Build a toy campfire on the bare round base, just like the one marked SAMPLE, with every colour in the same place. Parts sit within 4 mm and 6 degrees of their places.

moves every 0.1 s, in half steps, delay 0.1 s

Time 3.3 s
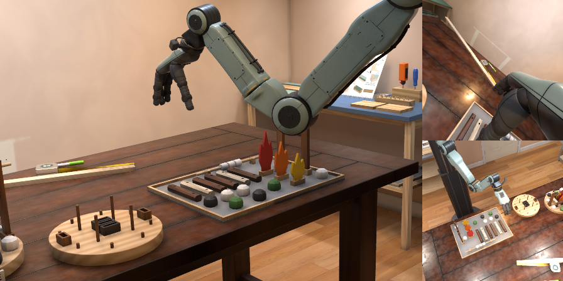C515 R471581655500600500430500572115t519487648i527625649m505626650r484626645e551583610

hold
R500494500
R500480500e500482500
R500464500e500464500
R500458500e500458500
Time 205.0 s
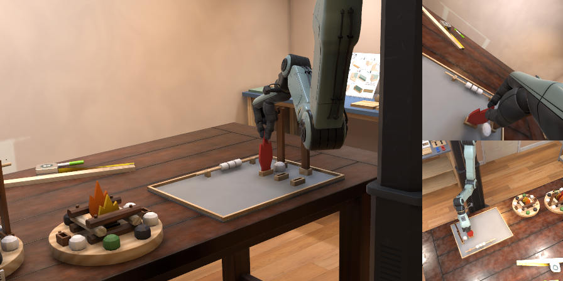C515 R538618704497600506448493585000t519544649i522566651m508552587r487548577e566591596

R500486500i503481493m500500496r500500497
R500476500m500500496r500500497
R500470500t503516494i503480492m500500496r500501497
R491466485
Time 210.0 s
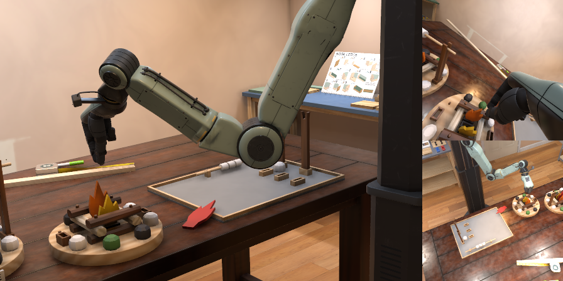C515 R429600587497600506447494585000t519547649i522564651m508553589r487541579e524588560

Rr500499502
R511506509498498502500t501498500i500503500r500506501
R532516524492494505500t500495500i499507500r500506501
R555526538486492507500t500492500i498514501r500505501
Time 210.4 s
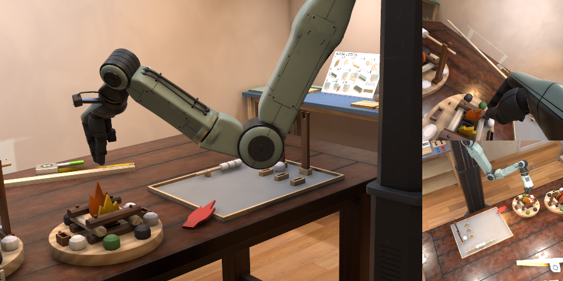C515 R430600587497600505447494584000t519547649i522564651m508553589r487542581e526589560

R571534549483490509500t500490500i498511500r500503499
R580540555481488509500
R580540557481488511500i500502499
R576540555481490511500
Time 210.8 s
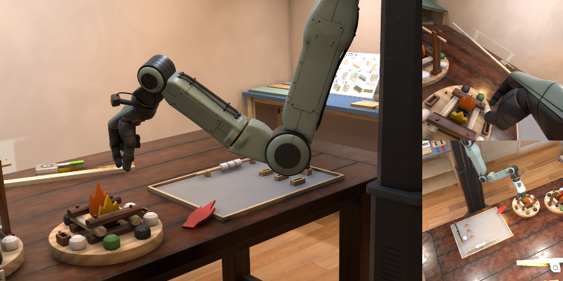C515 R444607597490599492440500580009t519537649i521576651m508553590r487548580e544595565

R574538551483490509500
R569536547485490509500
R567534546485490511500
R565534546485492511500
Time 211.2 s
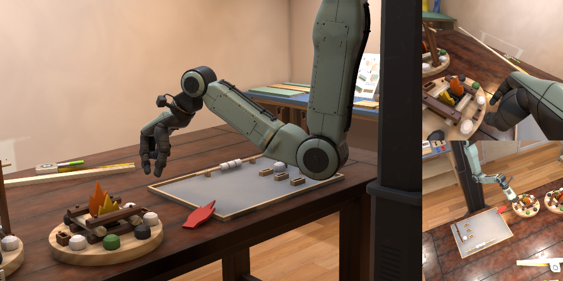C515 R461616607483596478433506574010t519535649i521577650m508553590r487548580e561598563

R563536546487492511500
R563536544487492511500
R563534544487492511500
R563536544485490511500
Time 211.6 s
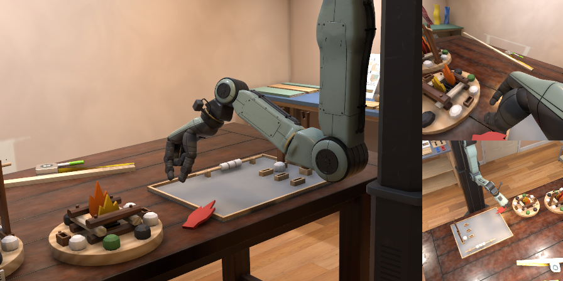C515 R475623617476591465428507569010t519535649i521577650m508553590r487548580e569598559

R561538544483490511500
R559544544483490511500
R557552542485490511500
R544554531487492511500
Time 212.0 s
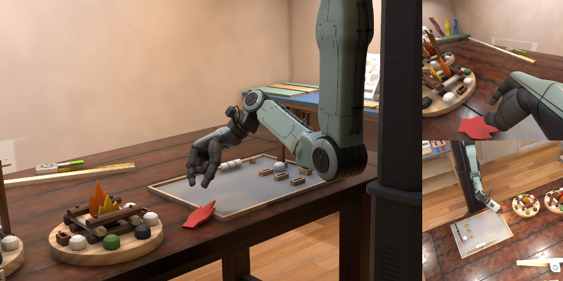C515 R489631626471583452422508562010t519535649i521577650m508553590r487548580e568598561

R527550518490494507500
R513534509496498502500
R502514502
R500502498500500500500
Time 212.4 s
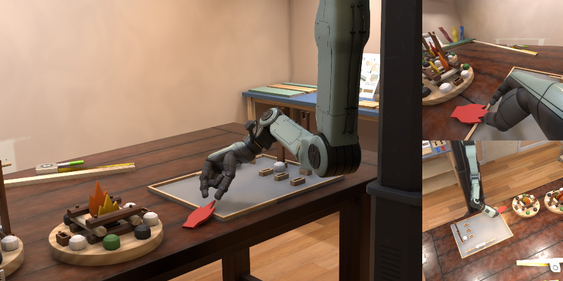C515 R496641630468577445419507558010t519535649i521577650m508553590r487548580e567598565

hold
hold
R498514496
R495526492
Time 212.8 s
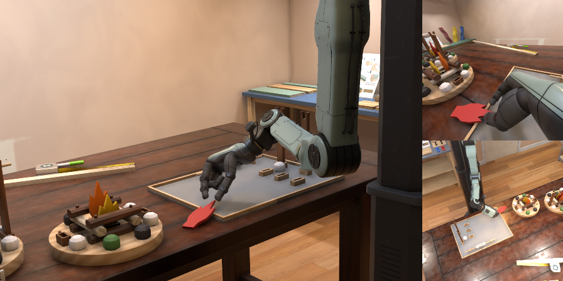C515 R496642630467577445418507558010t519535649i521577650m508553590r487548580e567598565

R495526490
R497520492502500500500
R500510496
R500502500
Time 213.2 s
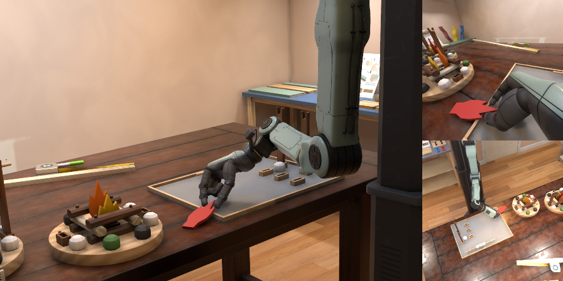C515 R495647628468577445418507557010t519535649i521577650m508553590r487548580e567598564

hold
hold
Rt500505500i500497500
Rt500507500i500495500
hold
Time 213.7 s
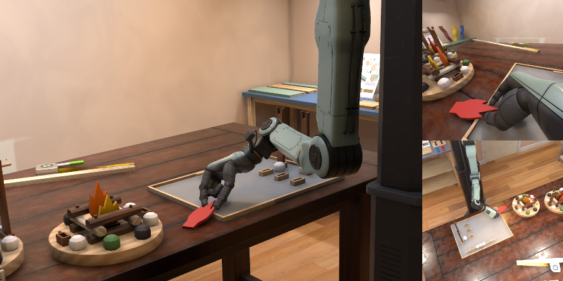C515 R495647628468577445418507558007t519538649i521575650m508553590r487548580e567598564

Rt500506500i501495500
Rt500505500i501495500
Rt500502499i500498499
Rt501505498i501495498m500500498r500501498
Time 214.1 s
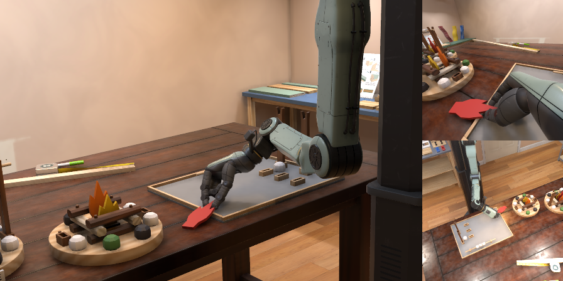C515 R495647628468577445418507558000t519543650i521571651m508553590r487548580e567598564

Rt501506497i501494497m500500496r500500496
R500496498502500500500t501507498i501493498
R498490496504500498500m500500496r500500496
R498480494508500495500m500500496r500500497
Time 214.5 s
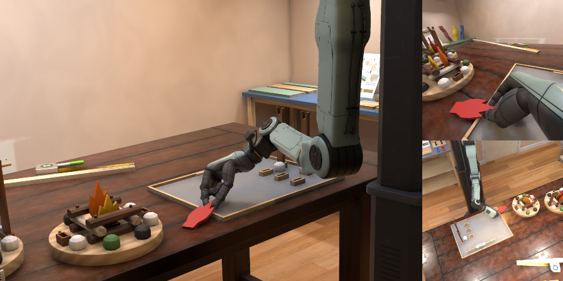C515 R495647628468578446419506558000t520543649i522571650m508553586r487548576e567598564

R495474492514500495500m500500496r500500497
R493466488516500493500m500500496r500500497
R491460483519500491500
R488456477523498490500m500500497r499501498
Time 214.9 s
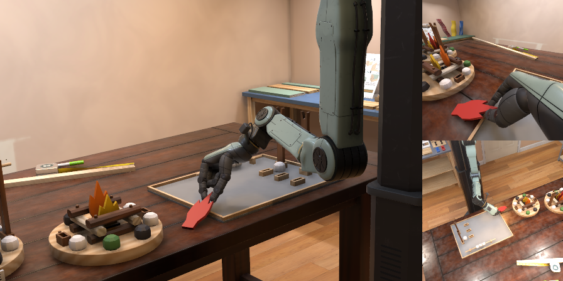C515 R494641627471583453419505558000t520543649i521570650m508553581r487548572e568598559

R484454471523498488500
R482454465525498488500
R479456463525498488500m500500499r500502499
R479460459525498488500
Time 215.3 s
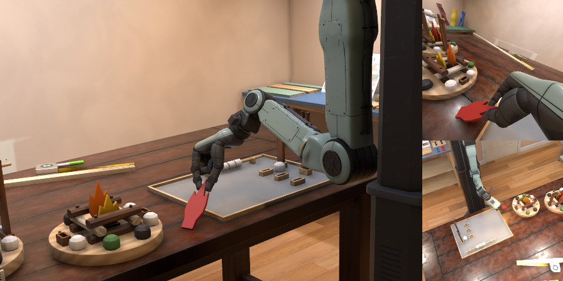C515 R490631620481594472418501558000t520543649i521570650m508553578r486549570e572598553

R477464455525498490500
R475468456523498490500
R475470456523500490500
R477472457521500491500
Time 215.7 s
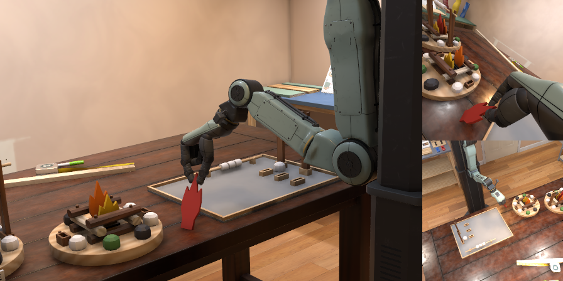C515 R485623612490599491418497557000t520544648i522569650m508553578r486551569e578597550

R477470459518498493500
R479472463510498495500
R484478471504498498500i500497499
R489486481
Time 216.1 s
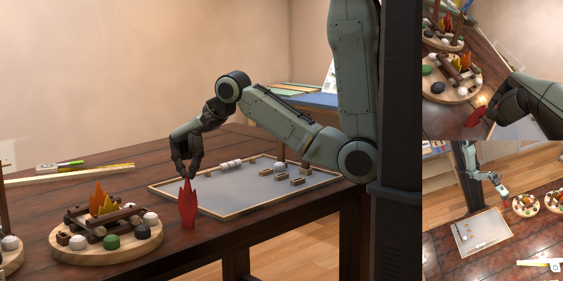C515 R481617604495600503417495556000t520547648i522566649m508553578r486551569e581597553

R495494490
Rt499500500i500500501
Rt500498501i500501501m500500501r500499501
Rt500499500m500500503r500499502
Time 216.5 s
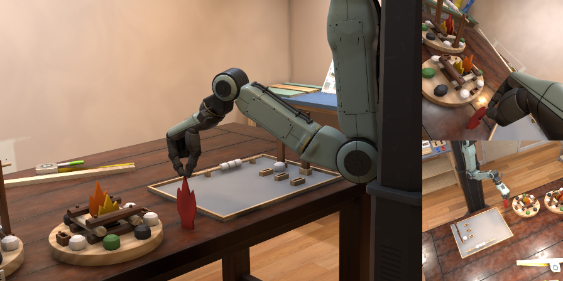C515 R480615602496600503417495556000t520548647i522566649m508553578r486551569e580597554

Rt500501500i500499500r500499502
R498500500500502498500m500500503r500499502
Rt499499501i499500501m500499509r500498509
R500500500500500500500t499501501i500497501
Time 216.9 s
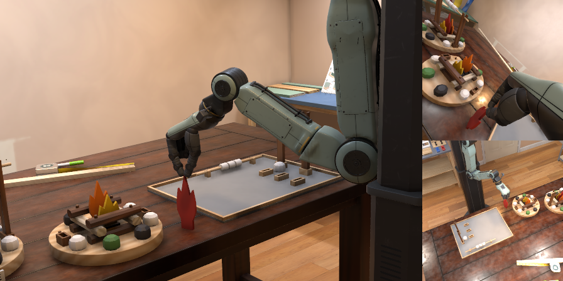C515 R480615602496600503418496557000t520548648i522566650m508553582r486549572e579597554

Rt499493501i499505500
Rt500491500i499507499
Rt500492500i499508499
hold
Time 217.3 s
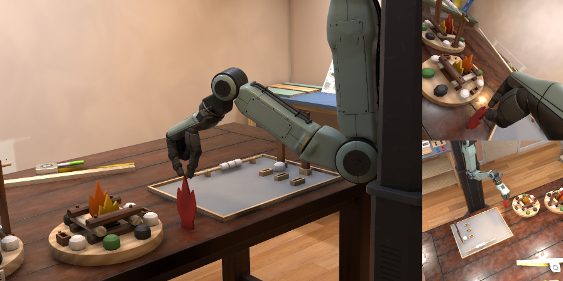C515 R480615602496600502418495556001t519541649i521571650m508552589r486548580e579597554

hold
hold
R500498500
R500494500
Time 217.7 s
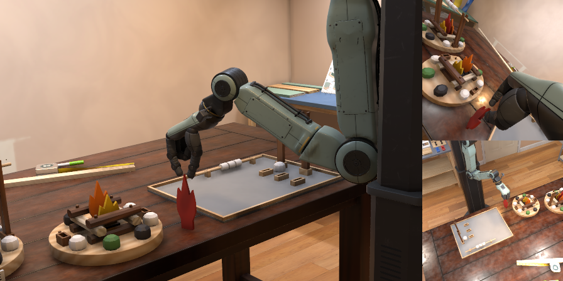C515 R480615602496600502418495556005t519539649i521574650m508552589r486548580e579597554

R500488500
R500484500
R500484500502494500500
R500492500504482502500
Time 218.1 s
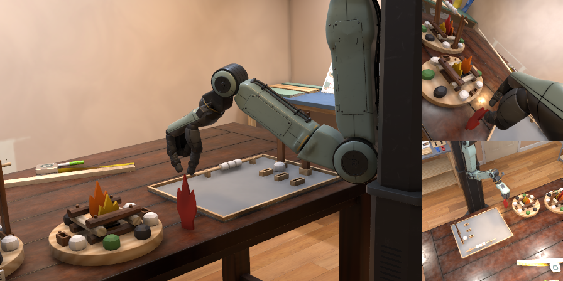C515 R480613602496600503417495556005t519539649i521574650m508552589r486548580e578598555

R500498498504472502500
R500498498506468504500
R500498500506466504500
R500498500506466504500
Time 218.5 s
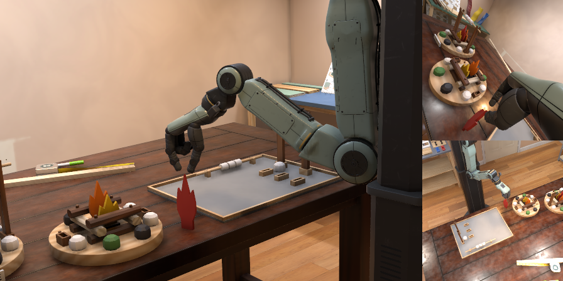C515 R480612602493600506407492536005t519539649i521574650m508552589r486548580e579597554

R500498500506466504500
R502500500506466502500
R502500500506466502500
R500498500506466502500
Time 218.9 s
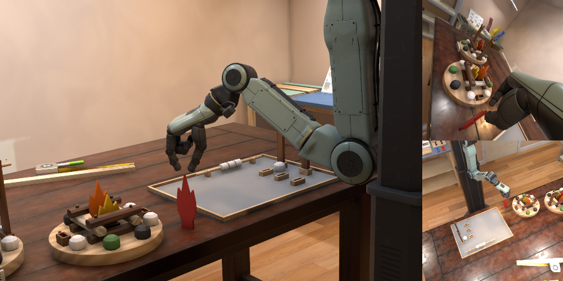C515 R480611602489599509401489510005t519539649i521574650m508552589r486548580e578598553

R500498500506468502500
R500500500506468504500
R502500500506466504500
R502498500506466502500
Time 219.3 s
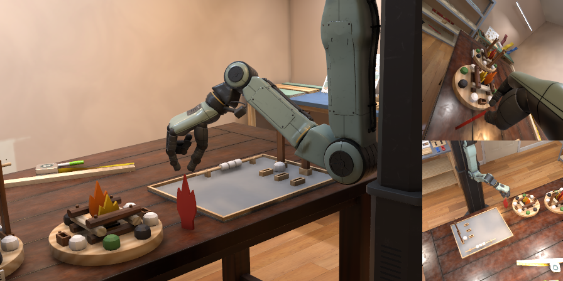C515 R480611602484598511402486483005t519539649i521574650m508552589r486548580e575598554

R500498500506466502500
R500500500506466502500
R500498500506466502500
R500498500506466502500
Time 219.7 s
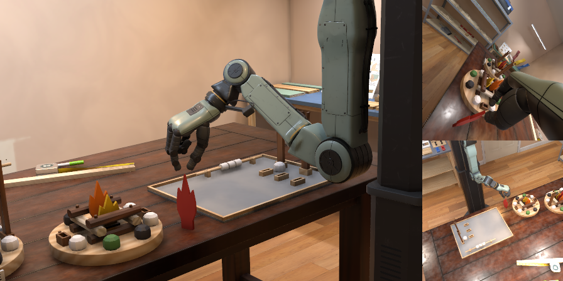C515 R480611602480597512411487457005t519539649i521574650m508552589r486548580e570598558

R500498500506466502500
R502500500504466502500
R500500502504466502500
R500498502506468502500
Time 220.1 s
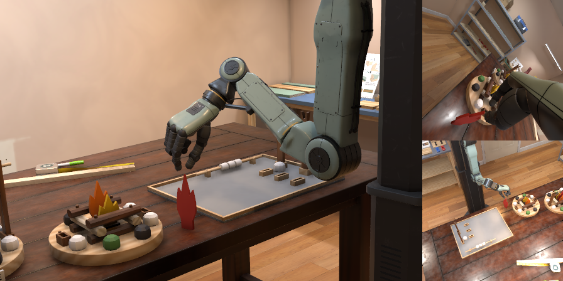C515 R479610601475596511424487437005t519539649i521574650m508552589r486548580e565598563

R500498500506472502500
R500500500504476500500
R500500500502484500500
hold
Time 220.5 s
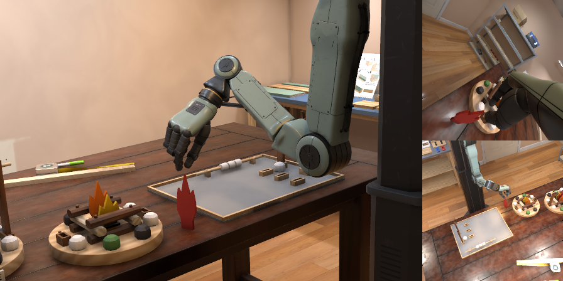C515 R479610602471595509441490420005t519539649i521574650m508552589r486548580e561598568

hold
R500500500500500500500
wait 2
R502522502
R502544502500502500500
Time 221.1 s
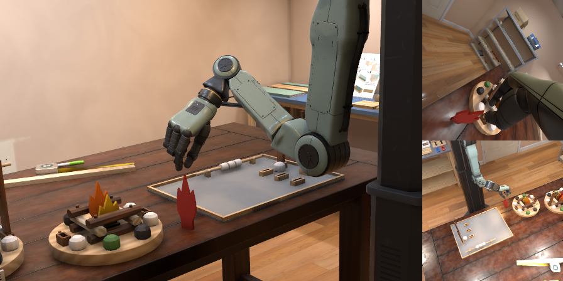C515 R479610602471595509442490419005t519539649i521574650m508552589r486548580e560597568

R500546500
R502536500
R502520500
hold
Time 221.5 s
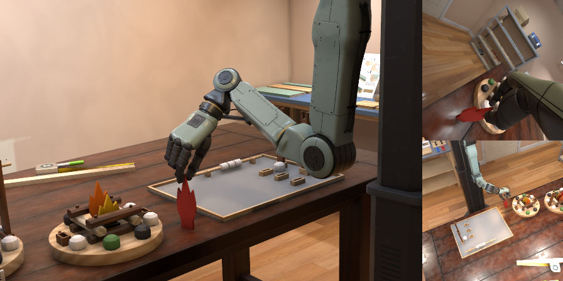C515 R480619602471595509441490420005t519539649i521574650m508552589r486548580e563598565

hold
hold
Rt500504500i500498500
Rt500505500i500496500
Rt500505500
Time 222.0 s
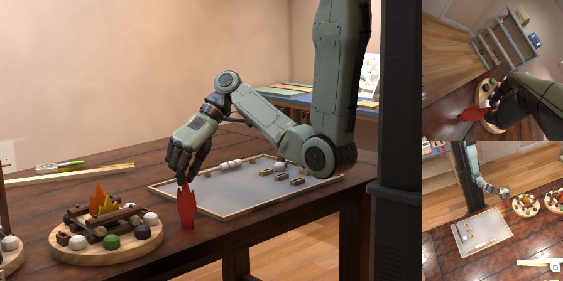C515 R480620602471595509441490420004t519540649i521573650m508552589r486548580e564598565

Rt500505500i500496500
Rt500504500i500496500
Rt500500499i500499500
Rt501506498i501494498m500500499r500500499
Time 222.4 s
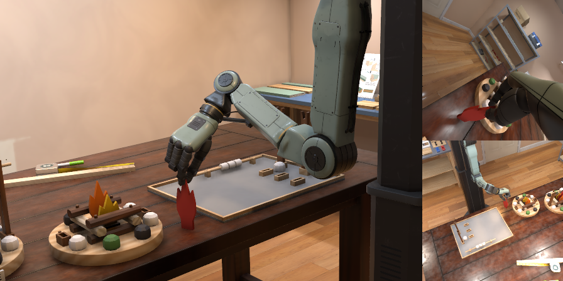C515 R480620602471595509441490420000t519545649i521569651m508552589r486548580e564598565

Rt501513495i502488495m500500496r500500496
Rt502518494i503484494
Rm500500496r500500496
R500496500m500500496r500500497
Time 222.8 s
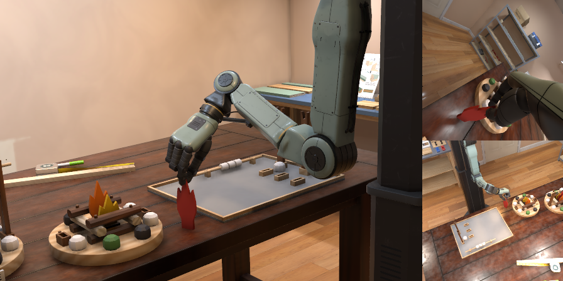C515 R480620602471595509441490420000t519546648i522568650m508552586r486548577e564598565

R500488500i502484494m500500496r500500497
R498478500m500500496r500501497
R498470500m500500496r500501497
R494468496500508500500
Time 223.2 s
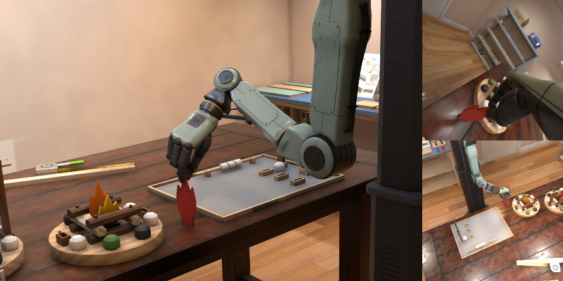C515 R479618602471595509441490420000t519547648i522568650m508552581r486548573e563598566

R485468487500522500500m500500497r500501497
R477470480500530500500
R470468478500534500500m500501498r500501498
R467468480500536500500
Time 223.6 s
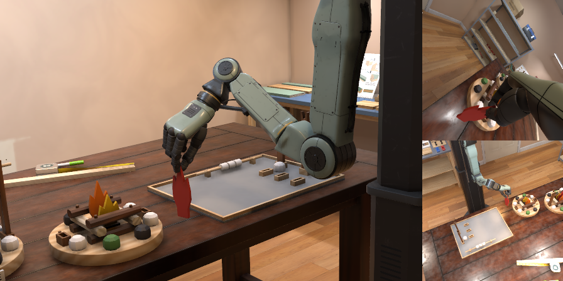C515 R476610600473595513430490429000t519547648i522568650m508553577r486550569e563598564

R465470484500538500500m500501499r500502499
R463472488500538502500
R463474490500536502500
R463476492500536502500
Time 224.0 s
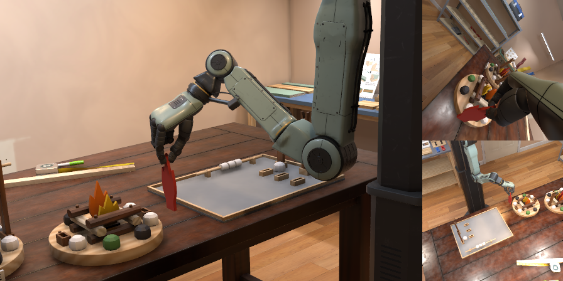C515 R469604596479596520413491452000t519547648i522568650m508554576r486552568e564598563

R462480497500536502500
R458480501502536502500
R454480503502538502500
R452478503500538502500
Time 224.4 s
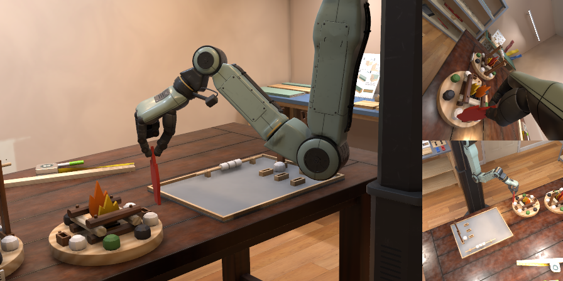C515 R460599596485596525403491478000t519547648i522568650m508554576r486552568e559598564

R452470499500536500500
R449456493500536500500
R445440488502536500500
R443430480502536500500
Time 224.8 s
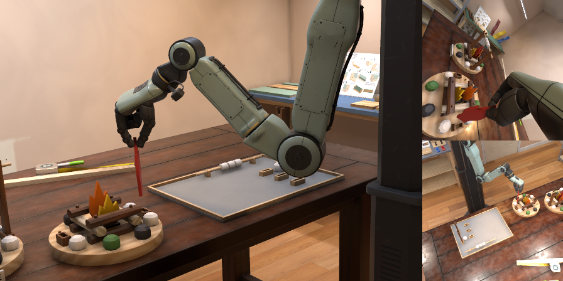C515 R449592596493596528401490507000t519547648i522568650m508554576r486552568e546596566

R444420472500536500500
R450430471500534500500
R456454475500536500500
R464486478502536500500
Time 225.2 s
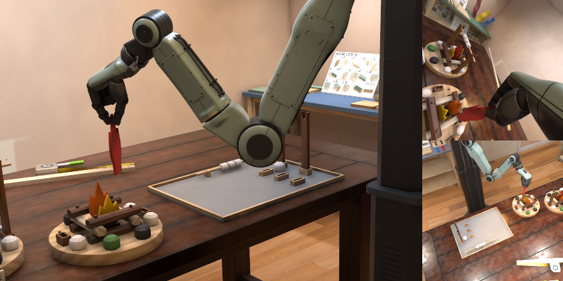C515 R437576591501596529407490535000t519547648i522568650m508554576r486552568e523587563

R471510484502536500500
R477532490500536500500
R483552491500536500500
R487566493502536502500
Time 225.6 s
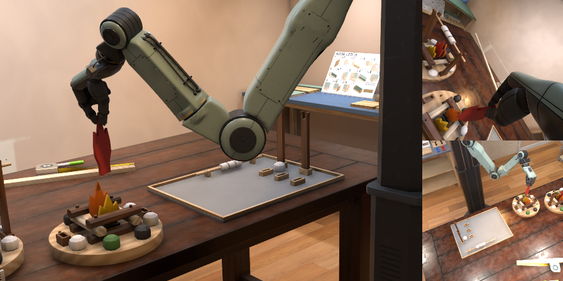C515 R431576588509595528418491557000t519547648i522568650m508554576r486552568e515583558

R490578497502536502500
R494578498500532500500
R496566498500524500500
R498544500500514502500
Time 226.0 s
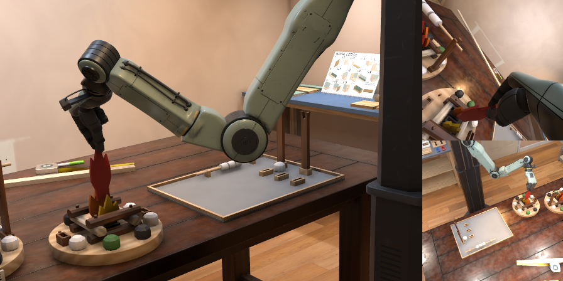C515 R429594586517595525440490579000t519547648i522568650m508554576r486552568e515583556

R502518500500506500500
R502502500
hold
hold
